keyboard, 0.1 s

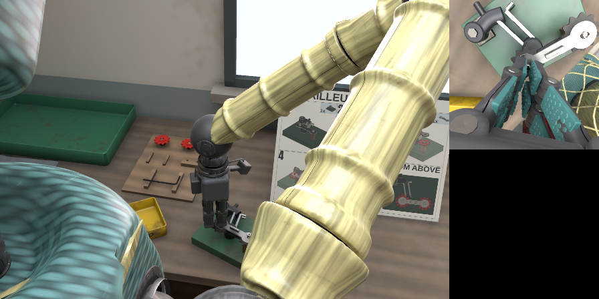R -29 799 759, 0 100 0, 14 0 -99, 6. Camera 897, -1 62 78, 100 1 0

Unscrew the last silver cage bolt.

> d1 s2 q11 x6
